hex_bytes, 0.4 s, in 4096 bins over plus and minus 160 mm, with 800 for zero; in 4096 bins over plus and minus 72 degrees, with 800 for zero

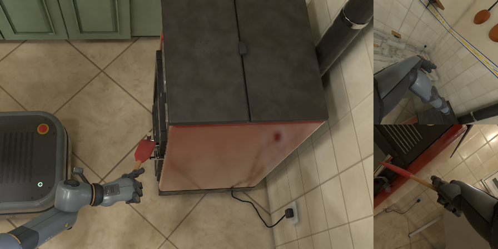R -18 1322 273, 52 85 -9, 83 -48 28, 0, tips 67 95 79, 25 47 66, 6 47 60, -14 43 53. L -160 643 860, 96 24 -15, -13 -10 -99, 96, tips 17 13 122, 29 -106 124, 6 -107 125, -18 -107 121. Camera 1997, 9 93 36, 100 -10 0

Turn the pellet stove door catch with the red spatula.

95D91969381D711762FFF8008008007FF8027E48008007D380080E7DE7FD7EB7EA8038007FF000800800800800800800800800800800800800
